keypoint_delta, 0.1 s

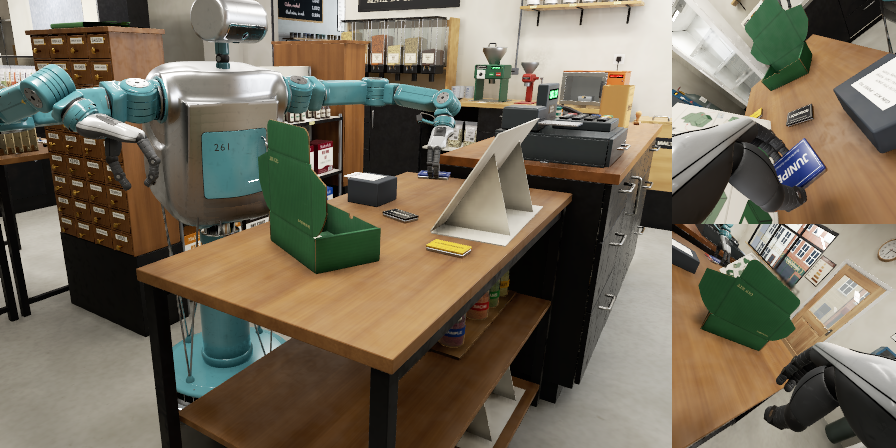R -375 221 981, 20 98 -2, 97 -20 -9, 33, tips 15 23 125, 21 71 126, 4 71 125. L 298 324 1567, 1 100 1, 31 -1 95, 48, tips 15 -16 124, 21 -79 125, 4 -80 125. Base. Camera 425, 0 30 95, 100 0 0

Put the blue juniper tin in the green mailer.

R500500500504499499495500500t500500500 L464483462498500484498499514t502471493i499521496m500509498 B500500500
